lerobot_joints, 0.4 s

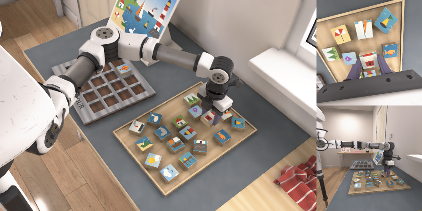R joints -27 89 91 93 91 89 -60, 758 -182 66, 0 0 -100, -10 -99 0, 44. Torso joints 585. Base. Camera 100 -552 982, 47 44 -76, 71 -71 3
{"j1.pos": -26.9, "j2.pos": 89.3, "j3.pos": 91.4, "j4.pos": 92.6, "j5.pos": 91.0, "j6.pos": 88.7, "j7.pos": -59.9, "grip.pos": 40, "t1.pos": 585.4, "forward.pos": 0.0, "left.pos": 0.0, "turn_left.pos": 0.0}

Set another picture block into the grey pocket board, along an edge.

{"j1.pos": -33.6, "j2.pos": 90.0, "j3.pos": 90.0, "j4.pos": 98.8, "j5.pos": 89.8, "j6.pos": 90.0, "j7.pos": -35.4, "grip.pos": 31, "t1.pos": 584.4, "forward.pos": 0.0, "left.pos": 0.0, "turn_left.pos": 0.0}
